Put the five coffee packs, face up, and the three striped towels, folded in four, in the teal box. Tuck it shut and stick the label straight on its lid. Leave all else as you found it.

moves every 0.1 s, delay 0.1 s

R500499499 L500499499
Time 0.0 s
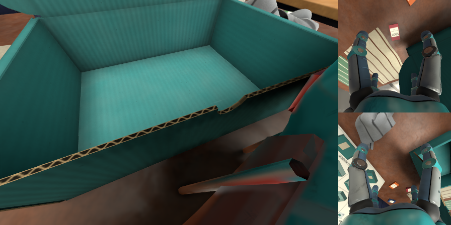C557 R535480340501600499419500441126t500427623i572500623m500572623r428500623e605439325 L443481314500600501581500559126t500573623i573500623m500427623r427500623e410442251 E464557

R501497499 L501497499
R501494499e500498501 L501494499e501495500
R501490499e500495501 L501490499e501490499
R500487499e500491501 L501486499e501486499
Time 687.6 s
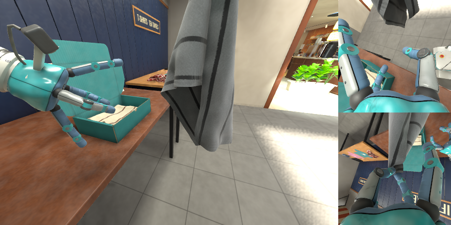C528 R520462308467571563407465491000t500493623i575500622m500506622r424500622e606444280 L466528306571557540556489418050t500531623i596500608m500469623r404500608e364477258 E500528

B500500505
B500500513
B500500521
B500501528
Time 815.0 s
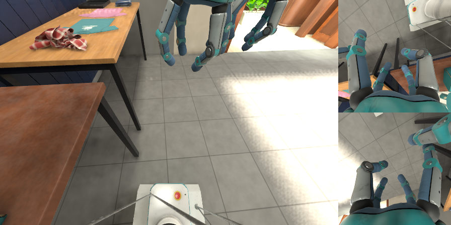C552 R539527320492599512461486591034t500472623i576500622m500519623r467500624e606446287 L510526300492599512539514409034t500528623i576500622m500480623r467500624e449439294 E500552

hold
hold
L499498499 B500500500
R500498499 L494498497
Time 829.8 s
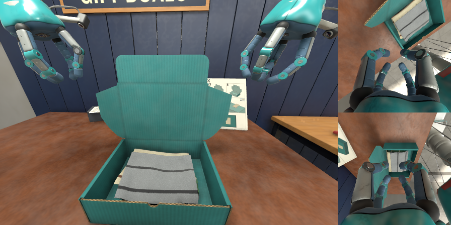C522 R549508314473596504428482433031t500476623i521500623m500521623r480500623e623452269 L444506316525597502596475509030t500523623i520500623m500480622r480500623e379442265 E500522

R501498509500500503500t500503500i496500499m500496499r503500499 L498498510503511497500t500497500i496500499m500504499r504500499
R501499509500499503500t500508498i492500497m500493497r507500497 L499499510502512497500t500491497i490500495m500510495r510500495
R500499509500499503500t500500502i507500503m500507503r493500503 L500499510502512497500t500499500i499500500m500501500r501500500
R500499509500500503500t500499501 L500500510503512498500t500501501i505500502m500495502r495500502
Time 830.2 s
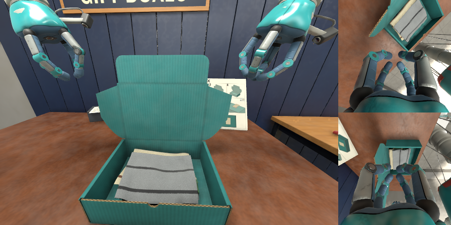C522 R549508318468595504429479433019t500482622i513500621m500514621r487500620e623454270 L443506320529596500595471490018t500518621i513500620m500487620r487500620e379445267 E500522

R500499508500500503500 L500500509504512497500
R501499508500500503500 L500500509504511497500
R500500508500500503500 L500500509503511497500
R500500508500500503500m500501500 L500500510504511496500
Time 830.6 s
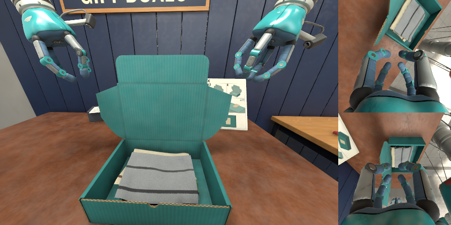C522 R549508322464593503430475433027t500479623i520500623m500520623r480500623e622456271 L444507325533594500590468472028t500521623i520500623m500480623r480500623e379448270 E500522

R500501508501500503500r499500500 L500502509504511496500
R499501507501499503500 L500502508504511497500
R499501508500499503500 L500502508505511497500
R499501508500500503500 L500501509505511496500e502505504
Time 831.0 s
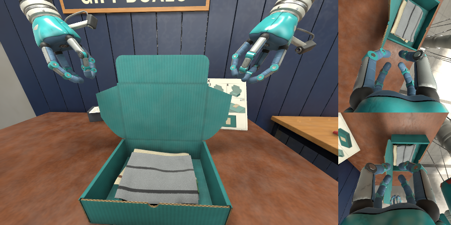C522 R549509326459591503432472432028t500479623i520500623m500521623r479500623e622458273 L444508329538592500582466455028t500521623i521500623m500479623r480500623e380451272 E500522

R499501507500500503500 L499502508504511496500
R499501506500500503500 L500502508505511496500
R499502506500500503500 L500503508505511496500
R499502506500499503500 L500504508505510496500
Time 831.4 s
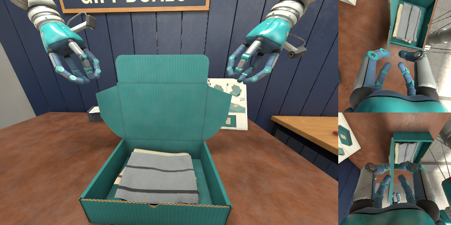C522 R548510330455589503433469432028t500479623i520500623m500521623r479500623e621460274 L444510333544590499571465439028t500521623i521500623m500479623r480500623e380454274 E500522

R499502506500499503500 L500503507505509496500
R499501505 L500502505504509497500
R499500503500500501500 L500502503503507498500
R499500502500500501500 L500501503502505498500
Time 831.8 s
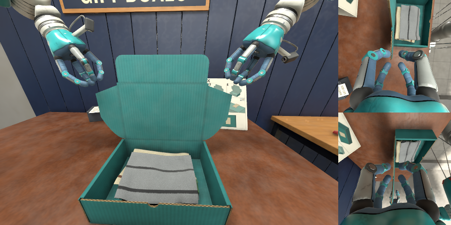C522 R548511332452588502435467432028t500479623i520500623m500521623r479500623e620462275 L444512336548588498561465429028t500521623i521500623m500479623r480500623e381458275 E500522

R500500501500500501500
L500499500
L500499499501500500500
hold
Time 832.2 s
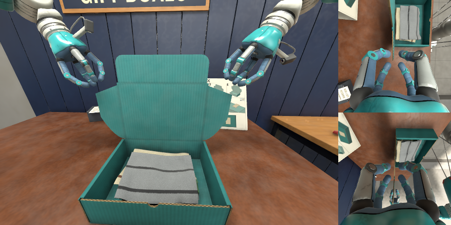C522 R548512333452587502435466432028t500479623i520500623m500521623r479500623e620463275 L444512337549587498559465427028t500521623i521500623m500479623r480500623e381459276 E500522

hold
hold
R499501499 L500500500
R497503499 L501503500
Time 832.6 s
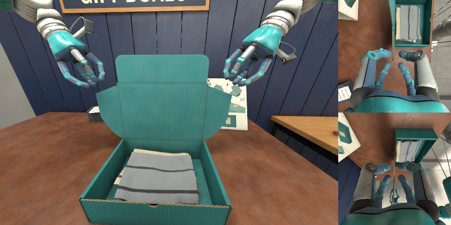C522 R547512333452587502435466432028t500479623i520500623m500521623r479500623e620463275 L444512337549587498559466427028t500521623i521500623m500479623r480500623e381459276 E500522

R496506499 L503506501
R495508500e497501503 L504508501
R494510500 L505510501
R493510500 L506511500
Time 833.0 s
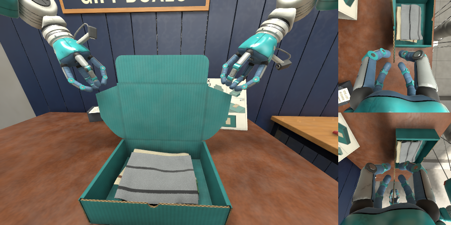C522 R545517333452587502435466432028t500479623i520500623m500521623r479500623e619464277 L446517338549587498559466427028t500521623i521500623m500479623r480500623e382461277 E500522

R493512499 L506512499
R493511499 L507511499
R494509499 L506509498
R495508499 L505508498
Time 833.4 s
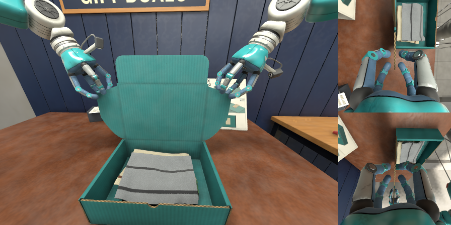C522 R542522333452588502435466432028t500479623i520500623m500521623r479500623e617467278 L448522338549587498559466427028t500521623i521500623m500479623r480500623e383463279 E500522

R496505499 L504506499
R497503499 L503503499
L502500499
hold
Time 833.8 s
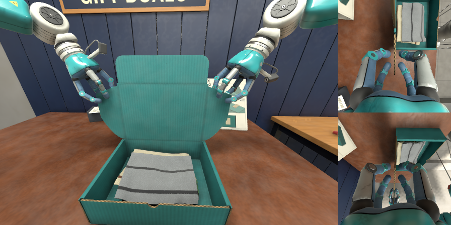C522 R541524333452587502435466432028t500479623i520500623m500521623r479500623e617468279 L450524338549587498559466427028t500521623i521500623m500479623r480500623e384464279 E500522

hold
hold
hold
R500499500499501500500 L500499499499499500500
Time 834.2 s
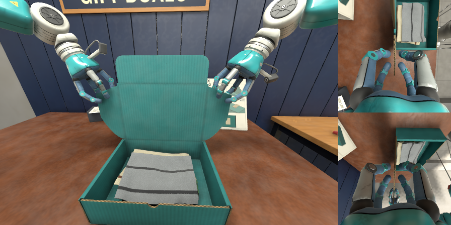C522 R541524333452587502435466432028t500479623i520500623m500521623r479500623e617468279 L450524338549587498559466427028t500521623i521500623m500479623r480500623e384464279 E500522

R500499500498503500500 L500499499498497500500
R500499499497505500500 L500499499496495501500
R500498499496506500500 L500498499495494501500
R500498499495508500500 L500498499495492500500
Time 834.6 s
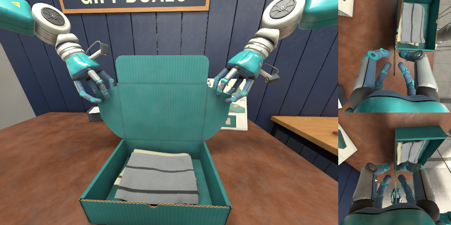C522 R541524333452588501431463438028t500479623i520500623m500521623r479500623e616468279 L450524338548588496564462433028t500521623i521500623m500479623r480500623e385464280 E500522

R499498499494509500500 L500498499495491500500
R499499498495509500500 L500498499495491500500
R500499498495509501500e500494499 L500499499496491500500
R501498499496510501500 L500499499496490500500e500493498
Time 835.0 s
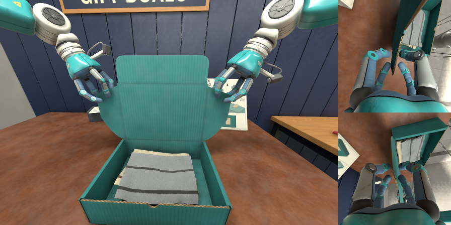C522 R541524333451587501423458451028t500479623i520500623m500521623r479500623e616467279 L450524338549587497572458445028t500521623i521500623m500479623r480500623e385463280 E500522

R501498499497510500500 L499498498497490500500
R500499497498510500500 L500498497498490500500
R500499496498511500500 L500499496498489500500
R499498496498511501500 L501498496498489500500
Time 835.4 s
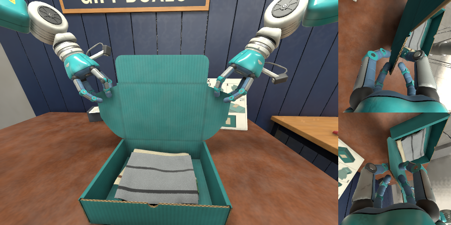C522 R541524333452588505417456466028t500479623i520500623m500521623r479500623e617465278 L450524337549587501580456460028t500521623i521500623m500479623r480500623e384460278 E500522

R499498495499510501500 L501498495499490500500
R499499494499510500500 L501498494499490500500
R498498493499511500500 L501499493499489500500
R498498493499511501500 L501499493499489500500m500501500
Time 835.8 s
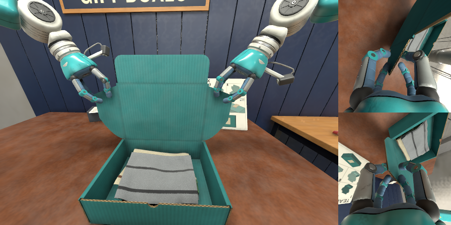C522 R540524331453587511413455481029t500479623i520500623m500521623r479500623e619462276 L450524335548587507585455474029t500521623i521500623m500478623r480500623e381458276 E500522

R498499493499510501500 L501498493499489500500
R498499493499510501500 L502498493499489500500
R498499493499511501500 L502499494499489499500t500500501m500502500
R497499494499511501500t500502500 L502499494499489499500
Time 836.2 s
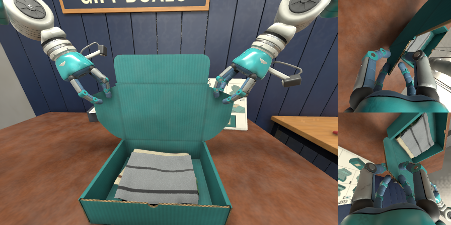C522 R540524329454587518411454496029t500478623i520500623m500520623r479500623e620460274 L451524333547587514588454489029t500520623i521500623m500478624r480500623e380455273 E500522

R497499494499511501500 L502499494499489499500m500503499
R497499494499511501500m500501500 L502499495499489500500
R497499495499511501500 L503499495499489500500t500501500m500504499
R497499495499511501500t500503499 L503499496499489499500
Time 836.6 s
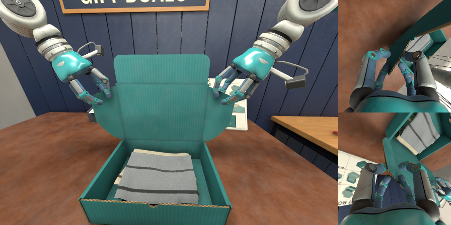C522 R539524327457587524412453511029t500478624i520500623m500520623r479500623e620458274 L451524331545587521589454504029t500520623i521500623m500478624r480500623e379451272 E500522

R496499495499510501500e496492501 L503499496499489499500m500504499
R496499496499510501500 L504499496499489499500
R495499496499511501500 L504499496499489499500t500501500m500505498
R495499496499511501500t500503499 L505499496499489499500
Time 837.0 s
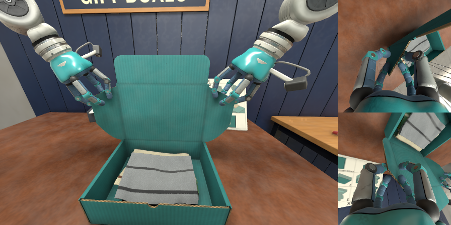C522 R538524325460587530416453526029t500479623i520500623m500521623r479500623e619455274 L452524330542587527586452519029t500520623i521500623m500478623r480500623e380448271 E500522

R495499495499510501500 L505499496499489499500
R496499496499509501500 L504499496499491499500t500502500
R496499497499508501500 L504498497499492499500m500505499
R496499498500506501500 L504498498500494500500t500501501
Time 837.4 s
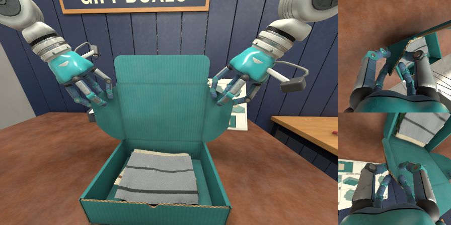C522 R537524324464587534421452538028t500479623i520500623m500521623r479500623e618454275 L453524328539587531582452532029t500521623i521500623m500479623r480500623e382445271 E500522

R497499498500504501500 L503499499500496500500e507493502
Rt500503499 L502499499
hold
R498498499500500500500 Lm500505498
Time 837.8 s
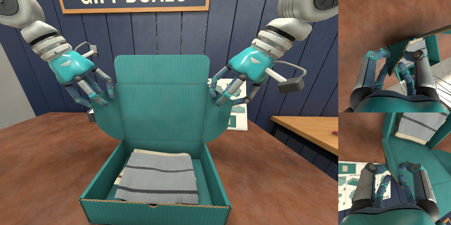C522 R536524324465587536423452541028t500479623i520500623m500521623r479500623e618454275 L454524328538587532580452535029t500522624i521500623m500479623r480500623e384443271 E500522

hold
Lm500505498
Lt500499499
R498499499500501500500 L502498499500498500500
R498499499500503500500 L502498499500496500500
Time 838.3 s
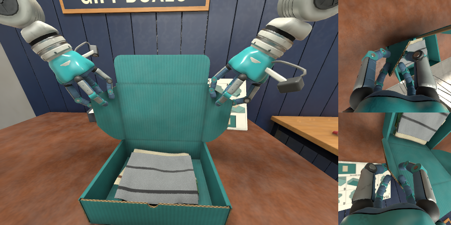C522 R536524324465587536423452541028t500479623i520500623m500521623r479500623e617454275 L454524328538587532580452535029t500521623i521500623m500479623r480500623e384442271 E500522

R497498499500505501500 L503498499500495499500
R496498498500507501500 L504498498500493499500
R495499498499509501500 L505498498500491499500
R494499497499510501500 L505498498499490499500t500499500
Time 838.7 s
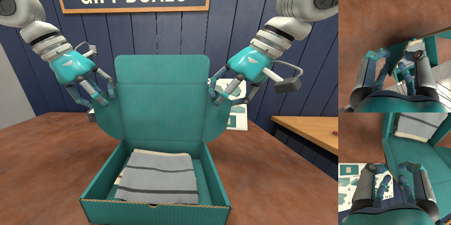C522 R535524323468587538427451549028t500479623i520500623m500521623r479500623e616454276 L455524327535587535576451543029t500521623i521500623m500479623r480500623e386440272 E500522

R494499497500511501500 L506498498499489499500
R494499498500511501500t500502499 L506499498500489499500
R495499499499511502500 L506499498500489499500
R494499499499511502500e491498506 L506498499500488499500m500505499
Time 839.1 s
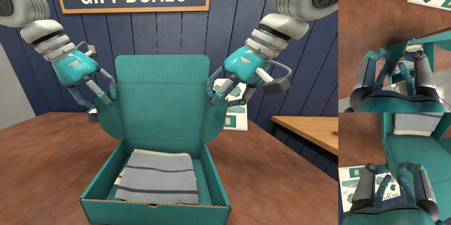C522 R533524323473586542437451560028t500480623i520500623m500521623r479500623e613455278 L457524327531586540567451555028t500521623i521500623m500480623r480500623e389439273 E500522

R494499499500511501500 L506498499500489499500
R494499499500511501500t500501499 L505498499500489499500m500504499
R494499499500511501500 L505499499500489499500
R495499499500511501500 L506499500500489499500m500503499
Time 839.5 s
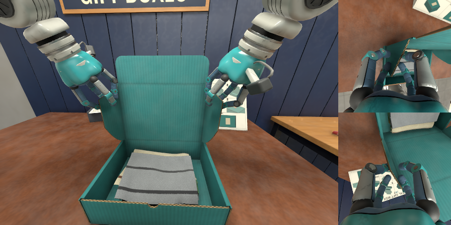C522 R531524323479586546450450570027t500481622i520500623m500521623r479500623e609454281 L459524326525586544556450566026t500520623i521500623m500481623r480500623e391439275 E500522

R495498499500512501500t500500501 L506498500500489499500
R495498500500512501500 L506498499500488499500e509498505
R494499500500511501500t500499501 L506499499500488498500m500502499e510499505
R494499499500511502500 L505499500500489499500
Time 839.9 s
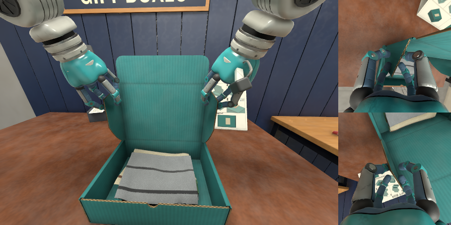C522 R529524323486586549464449578028t500480623i521500623m500521623r479500623e605455284 L461524326519586547542450575026t500521623i521500623m500481623r480500623e395439277 E500522

R494499500500511502500 L505498500500489499500
R495499500500511501500 L505498500500489499500m500501500
R495499500500511501500 L505499500500489499500
R495499500500511501500t500499500 L505499500500489498500m500501500
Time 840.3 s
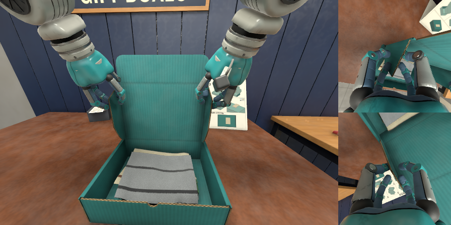C522 R527524323492586551479449583028t500480623i520500623m500521623r479500623e600455286 L463524326512586550528449581027t500521623i521500623m500480623r480500623e399439279 E500522

R495499501500511501500e487497505 L505499500500489498500
R494499501500511501500e487497505 L505499500500488499500
R495499502500512501500t500498501 L505499501500488499500
R495499502500511502500 L505498501500489498500m500501500
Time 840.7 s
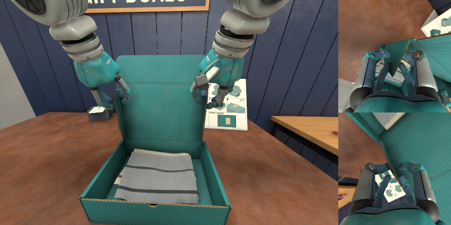C522 R525524323499586551494449586028t500480623i521500623m500521623r479500623e594455288 L465524327505586551513449585027t500521623i521500623m500480623r480500623e404440282 E500522

R495499501501510501500 L504499501500490498500m499500500
R496499501501509501500 L503499500501491499500
R497499501500507501500 L502499500501493499500
R498499501500505501500 L502498501500495499500
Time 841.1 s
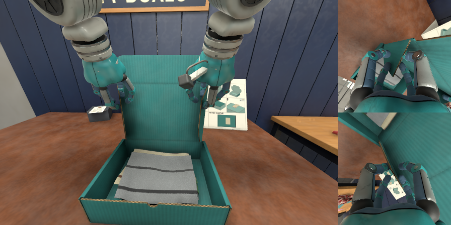C522 R524524324505586551508448585029t500479623i521500623m500521623r479500623e590456290 L466524327499586552500448586027t500521623i521500623m500480623r480500623e407440284 E500522

hold
Rm500499500 Lm500499500
hold
L500499499t500501500
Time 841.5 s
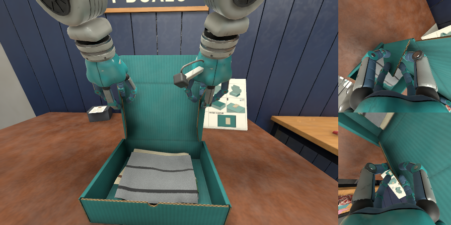C522 R523524324506586551510448585029t500479623i520500623m500521623r479500623e590456290 L467524328498586551497449586028t500520623i521500623m500479623r480500623e408440284 E500522

hold
R500499499500499499500t500500501 L500499499500501500500
R500499499500498499500 L499499499500502501500
R501499499500495499500 L498499499501505501500
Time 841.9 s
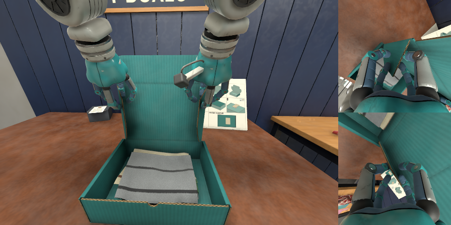C522 R524524324506586551509448585028t500479624i521500623m500521623r479500623e590456290 L466524328498586551498449586029t500521623i521500623m500479623r480500623e407440284 E500522

R502499499500493498500t500499500 L498498499501507502500e497496497
R502499498500491497500 L498499499500508503500t500499499
R502499498500490497500 L498499499500510503500
R503499498500490497500t500499500 L498499498500511503500t500499500
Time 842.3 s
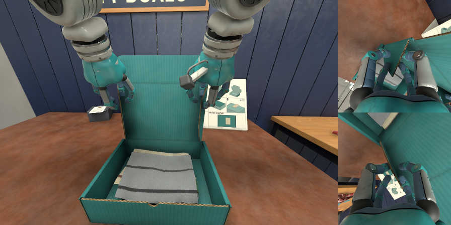C522 R524524324503586552497448586028t500479623i521500623m500521623r479500623e592455289 L466524327501586552509448585029t500521623i521500623m500479623r480500623e406439283 E500522

R502499498500489497500 L498499498500511503500
R502499498500489497500 L498498499500511503500t500500501m500501501
R503499498500490497500 L497499499500511503500
R503499498500490497500 L497499498500510503500
